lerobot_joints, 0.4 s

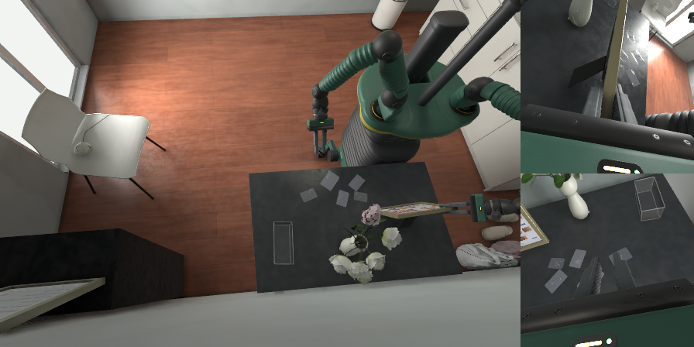R joints 91 24 -8 131 64 59 30, 209 -514 992, 74 2 -67, 0 -100 -2, 22. L joints 8 56 14 80 43 67 78, 529 -13 962, -20 -77 -61, -93 -4 36, 16. Torso joints 666. Base. Camera 747 -882 2105, -37 7 -93, 10 99 3
{"right_j1.pos": 91.2, "right_j2.pos": 24.3, "right_j3.pos": -7.8, "right_j4.pos": 130.9, "right_j5.pos": 63.8, "right_j6.pos": 58.6, "right_j7.pos": 29.9, "right_grip.pos": 20, "left_j1.pos": 8.1, "left_j2.pos": 56.0, "left_j3.pos": 14.1, "left_j4.pos": 79.6, "left_j5.pos": 43.0, "left_j6.pos": 67.3, "left_j7.pos": 78.4, "left_grip.pos": 14, "t1.pos": 666.2, "forward.pos": 0.0, "left.pos": 0.0, "turn_left.pos": 0.0}

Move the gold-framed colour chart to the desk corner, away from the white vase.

{"right_j1.pos": 91.7, "right_j2.pos": 35.4, "right_j3.pos": -11.1, "right_j4.pos": 125.5, "right_j5.pos": 57.7, "right_j6.pos": 50.7, "right_j7.pos": 21.5, "right_grip.pos": 20, "left_j1.pos": 10.6, "left_j2.pos": 66.4, "left_j3.pos": 11.4, "left_j4.pos": 58.8, "left_j5.pos": 42.9, "left_j6.pos": 75.2, "left_j7.pos": 85.5, "left_grip.pos": 1, "t1.pos": 666.2, "forward.pos": 0.0, "left.pos": 0.0, "turn_left.pos": 0.0}
